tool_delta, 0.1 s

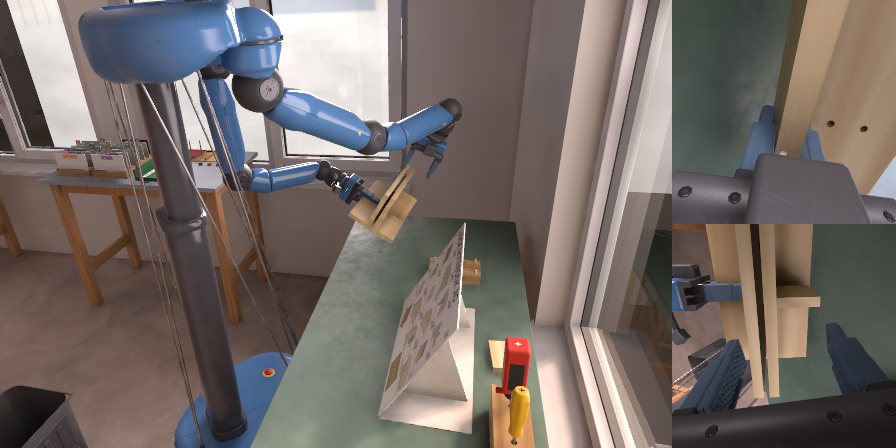R 234 599 1535, -40 90 18, 89 43 -17, 75. L 94 748 1605, 81 49 -33, 46 -87 -18, 19. Base. Camera 1648, -3 46 89, 100 6 0

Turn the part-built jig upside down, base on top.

R465537476494503478504 L497518494513489508481 B500500500
